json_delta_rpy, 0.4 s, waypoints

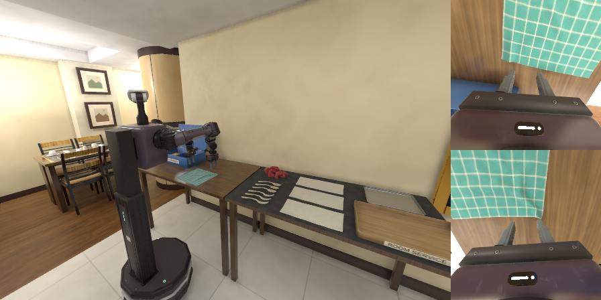R 576 -163 95, 5 5 -100, 100 -1 5, 46. L 579 109 95, 6 -5 -100, -100 0 -6, 46. Base. Camera -591 -1067 656, 81 53 -26, 54 -84 -3

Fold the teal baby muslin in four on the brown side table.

{"right": {"position": {"x": -45.4, "y": 4.4, "z": 17.1}, "rotation": {"roll": 1.1, "pitch": 2.4, "yaw": 0.1}}, "left": {"position": {"x": -45.3, "y": 4.5, "z": 17.2}, "rotation": {"roll": -1.3, "pitch": 3.0, "yaw": -0.4}}}
